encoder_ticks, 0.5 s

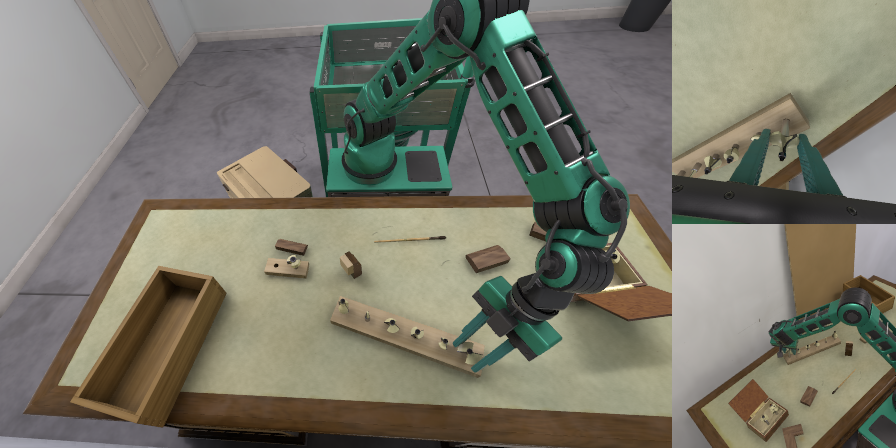R joints -31 34 1 96 33 44 67, 864 133 57, 20 -32 -93, 86 51 1, 43. Camera 1046 -73 726, -60 -9 -79, -5 100 -8
1696,2439,2054,3139,2418,2549,2805,43

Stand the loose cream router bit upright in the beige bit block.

1574,2491,2003,3146,2561,2491,2808,33
